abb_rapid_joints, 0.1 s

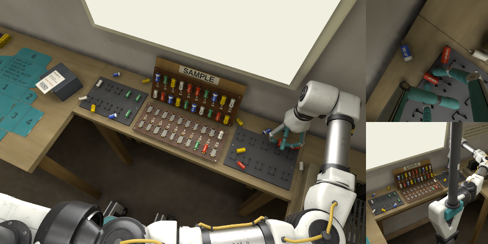R joints 87 76 -78 69 -93 90 -2, 540 -584 15, 0 1 -100, -100 10 0, 49, tips 0 53 154, 17 10 200, -17 10 200. Torso joints 248. Base. Camera 95 -335 873, 45 13 -88, 24 -97 -2
MoveAbsJ [86.9,76.4,-78.3,69.4,-92.9,90.2,-1.7], vmax, fine, tool0;
g_MoveTo 48.9;
Set_thumb [0.0,53.0,154.3];
Set_index [17.4,9.7,199.7];
Set_middle [-16.8,10.1,200.0];
Set_torso [247.6];
Set_base [0.0,0.0,0.0];

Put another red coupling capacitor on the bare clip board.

MoveAbsJ [86.8,76.4,-78.3,69.4,-92.8,90.1,-1.7], vmax, fine, tool0;
g_MoveTo 46.3;
Set_thumb [0.0,53.1,154.2];
Set_index [13.4,7.7,199.7];
Set_middle [-13.4,7.6,200.0];
Set_base [0.0,-0.1,0.0];
